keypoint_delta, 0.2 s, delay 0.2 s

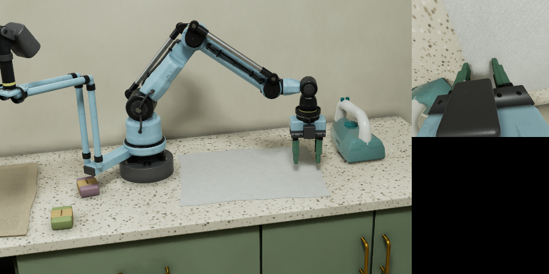R 256 800 1772, -1 100 1, -100 -1 1, 52. Camera 844, -1 38 93, 100 4 0

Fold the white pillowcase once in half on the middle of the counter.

R524490397487500467506498537
